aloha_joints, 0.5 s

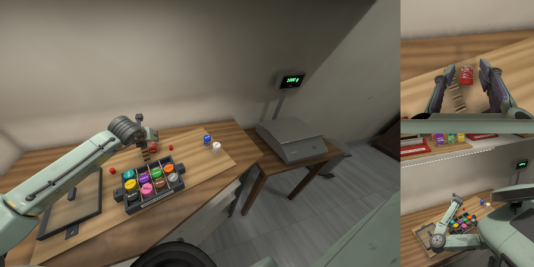R joints -66 91 79 125 -69 -65 134, 772 -34 924, 64 -24 -73, -32 -95 2, 51. Torso joints 615. Base. Camera 233 -37 1354, 69 -34 -64, -44 -90 0
[-1.150, 1.596, 1.383, 2.181, -1.198, -1.134, 2.340, 0.43, 0.615, 0.000, 0.000, 0.000]

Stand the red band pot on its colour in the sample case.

[-1.166, 1.572, 1.410, 2.192, -1.162, -1.090, 2.396, 0.43, 0.615, 0.000, 0.000, 0.000]
